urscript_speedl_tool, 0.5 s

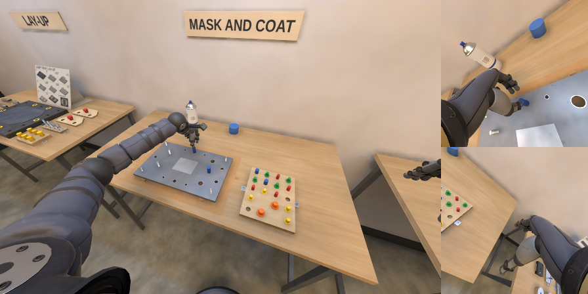R 478 316 193, 0 100 0, 31 0 95, 96, tips 15 -12 123, 21 106 124, 4 106 125, -13 107 122, -28 104 102. L -138 516 619, 0 100 0, -17 0 -98, 24, tips 15 -27 124, 24 -66 125, 6 -66 125, -10 -41 63, -22 -40 57. Base. Head 18 41. Camera 594, 0 66 75, 100 0 0

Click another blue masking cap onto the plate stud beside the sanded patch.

speedl(in_tool([0.000, 0.000, 0.000, 0.00, 0.00, 0.00]), a=5) # right
rq_move(0) # right
set_thumb([0.000, 0.000, 0.000]) # right
set_index([0.000, 0.000, 0.000]) # right
set_middle([0.000, 0.000, 0.000]) # right
set_ring([0.000, 0.000, 0.000]) # right
set_little([0.000, 0.000, 0.000]) # right
speedl(in_tool([0.001, -0.003, 0.040, 0.00, 0.00, 0.00]), a=5) # left
rq_move(194) # left
set_thumb([0.000, -0.002, 0.001]) # left
set_index([0.000, 0.000, 0.000]) # left
set_middle([0.000, 0.000, 0.000]) # left
set_ring([0.000, 0.000, 0.006]) # left
set_little([0.002, 0.001, 0.003]) # left
set_base([0.000, 0.000, 0.000])
set_head([0.00, 0.00])
